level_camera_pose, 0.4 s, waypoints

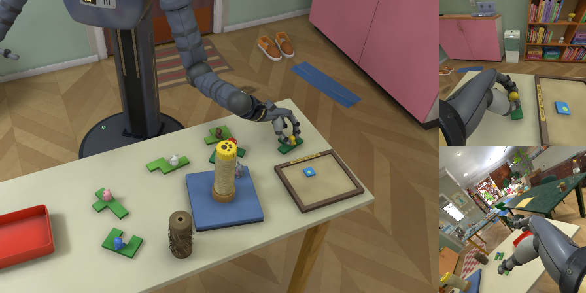R -536 691 909, 82 30 -49, -49 -9 -87, 96, tips 15 -12 123, 21 106 124, 4 106 125, -13 107 122, -28 104 102. L 259 982 971, 49 80 -35, -67 8 -73, 18, tips 15 -30 124, 23 -61 125, 7 -66 125, -10 -40 59, -21 -39 53. Base. Camera 1022, 3 73 69, 100 -4 0
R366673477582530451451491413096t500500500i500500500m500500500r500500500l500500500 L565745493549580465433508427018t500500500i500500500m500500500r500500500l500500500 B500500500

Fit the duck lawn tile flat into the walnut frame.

L565736489543580458423509437004t501488496i499503499m500508497r500499499l500499498
